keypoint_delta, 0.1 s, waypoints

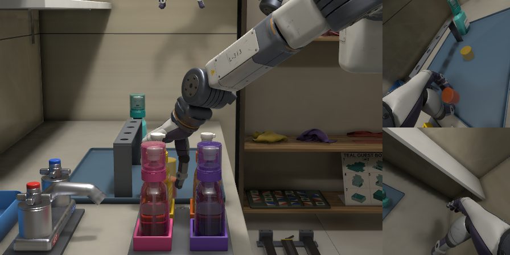R -28 -16 1771, 0 100 0, -99 0 17, 96, tips 15 -12 123, 21 106 124, 4 106 125, -13 107 122, -28 104 102. L -48 335 1166, -1 100 0, 80 1 -61, 40, tips 15 -19 124, 24 -74 126, 6 -74 125, -10 -40 66, -22 -39 60. Base. Camera 377, 0 19 98, 100 0 0

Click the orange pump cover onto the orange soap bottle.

R500500500t500500500 L500505500492501507508500494t500496500i500508500m500506500r500499500l500500500 B500500500
